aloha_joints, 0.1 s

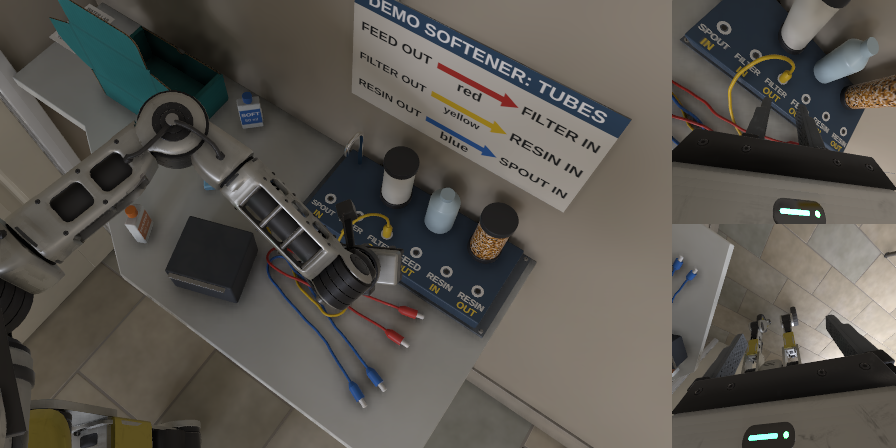R joints 108 45 -85 114 -71 101 -109, 371 -159 269, 0 0 -100, 0 -100 0, 110. L joints 99 39 -117 92 -120 81 -45, 553 301 103, 37 49 -79, 92 -34 22, 35. Torso joints 442. Base. Camera 427 -75 1005, 7 44 -90, 99 -16 0
[1.723, 0.678, -2.042, 1.612, -2.102, 1.411, -0.792, 0.32, 1.882, 0.790, -1.476, 1.989, -1.236, 1.764, -1.899, 1.00, 0.442, 0.000, 0.000, 0.000]

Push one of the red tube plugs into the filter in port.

[1.695, 0.751, -1.965, 1.639, -2.065, 1.337, -0.638, 0.32, 1.882, 0.790, -1.476, 1.990, -1.237, 1.764, -1.898, 1.00, 0.442, 0.000, 0.000, 0.000]
